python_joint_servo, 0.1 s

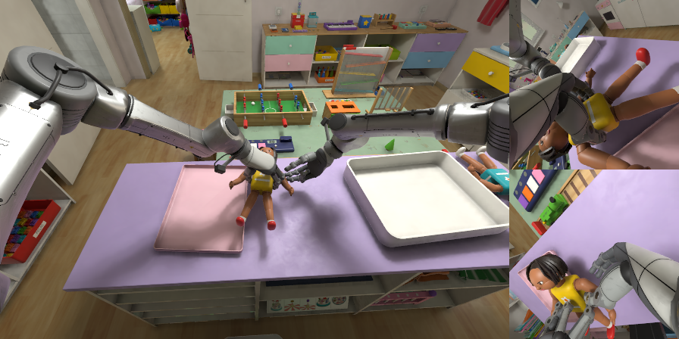R joints 77 57 -96 88 138 -43 87, 640 -148 847, -23 95 -23, 22 -18 -96, 41, tips 14 22 134, 25 80 135, 7 79 135, -11 43 71. L joints 94 32 -121 85 -11 20 81, 605 -57 838, 16 -5 -99, 20 98 -2, 66, tips 12 -7 134, 26 -89 135, 7 -89 135, -11 -47 60. Torso joints 691. Base. Head -3 46. Camera 138 -5 1390, 69 -4 -72, -5 -100 0
right.servo_j([1.344, 0.992, -1.674, 1.534, 2.411, -0.755, 1.521])
right.gripper.move(0.041)
right.move_thumb(0.014, 0.022, 0.134)
right.move_index(0.025, 0.080, 0.135)
right.move_middle(0.007, 0.079, 0.135)
right.move_ring(-0.011, 0.043, 0.071)
left.servo_j([1.635, 0.565, -2.115, 1.480, -0.190, 0.343, 1.410])
left.gripper.move(0.066)
left.move_thumb(0.012, -0.007, 0.134)
left.move_index(0.026, -0.089, 0.135)
left.move_middle(0.007, -0.089, 0.135)
left.move_ring(-0.011, -0.047, 0.060)
torso.move(0.691)
base.move(0.000, 0.000, 0.000)
head.move(-0.052, 0.800)

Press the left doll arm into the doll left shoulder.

right.servo_j([1.358, 1.023, -1.667, 1.515, 2.440, -0.804, 1.490])
right.gripper.move(0.047)
right.move_thumb(0.013, 0.017, 0.134)
right.move_index(0.025, 0.084, 0.135)
right.move_middle(0.007, 0.084, 0.135)
left.servo_j([1.644, 0.493, -2.136, 1.449, -0.144, 0.307, 1.486])
left.gripper.move(0.051)
left.move_thumb(0.016, -0.045, 0.128)
left.move_index(0.024, -0.069, 0.132)
left.move_middle(0.006, -0.071, 0.130)
torso.move(0.689)
